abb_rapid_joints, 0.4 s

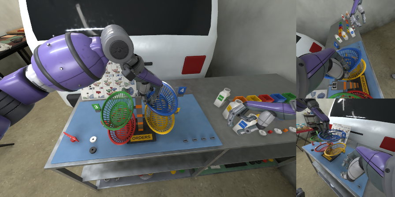R joints 123 111 -110 120 119 -56 -11, 310 -331 1055, -17 47 -87, 94 34 0, 17, tips 15 31 124, 24 63 125, 6 63 125, -10 40 66. L joints 97 25 -70 105 81 -79 8, 429 -42 1092, -5 14 -99, -33 93 15, 2, tips 15 -38 124, 23 -55 126, 6 -56 125, -10 -41 62. Torso joints 491. Base. Head -6 44. Camera 135 -9 1388, 72 -8 -69, -11 -99 0
T_ROB_R: MoveAbsJ [122.8,110.9,-109.7,120.2,119.0,-56.2,-11.3], vmax, fine, tool0;
T_ROB_R: g_MoveTo 16.9;
T_ROB_R: Set_thumb [14.7,31.0,123.8];
T_ROB_R: Set_index [24.1,63.0,125.0];
T_ROB_R: Set_middle [6.1,62.9,125.3];
T_ROB_R: Set_ring [-9.9,40.3,65.6];
T_ROB_L: MoveAbsJ [97.0,24.6,-69.9,105.1,80.7,-79.2,7.5], vmax, fine, tool0;
T_ROB_L: g_MoveTo 2.2;
T_ROB_L: Set_thumb [14.7,-38.5,124.2];
T_ROB_L: Set_index [22.9,-55.1,125.7];
T_ROB_L: Set_middle [5.9,-56.3,124.9];
T_ROB_L: Set_ring [-10.0,-40.7,62.0];
Set_torso [491.1];
Set_base [0.0,0.0,0.0];
Set_head [-6.2,43.6];

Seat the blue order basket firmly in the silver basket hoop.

T_ROB_R: MoveAbsJ [122.9,111.1,-109.3,120.4,119.0,-56.5,-11.2], vmax, fine, tool0;
T_ROB_R: g_MoveTo 16.5;
T_ROB_R: Set_thumb [15.2,30.9,123.8];
T_ROB_R: Set_middle [6.6,62.9,125.3];
T_ROB_R: Set_ring [-9.9,40.3,65.7];
T_ROB_L: MoveAbsJ [91.5,33.6,-65.3,113.5,79.2,-67.0,5.5], vmax, fine, tool0;
T_ROB_L: g_MoveTo 0.0;
T_ROB_L: Set_thumb [17.7,-59.5,115.6];
T_ROB_L: Set_index [20.9,-43.7,121.1];
T_ROB_L: Set_middle [6.0,-46.2,120.3];
T_ROB_L: Set_ring [-9.9,-41.7,57.4];
Set_torso [490.0];
Set_base [0.2,-0.2,0.0];
Set_head [-6.3,43.5];
